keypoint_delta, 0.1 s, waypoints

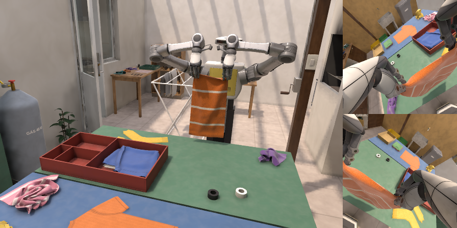R 175 302 1582, 6 98 20, -28 21 -94, 0, tips 17 41 135, 26 55 136, 9 55 138, -11 51 132. L 352 302 1529, 6 98 20, 29 -21 93, 0, tips 17 -39 134, 26 -54 136, 2 -52 135, -11 -50 131. Base. Camera 1595, 1 34 94, 100 -2 0

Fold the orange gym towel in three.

R500500501500500498499499498t505537483i495482491m496485492r500500500 L501500502499499501497500492t504468484i493521490m503510494r500498501 B499500500
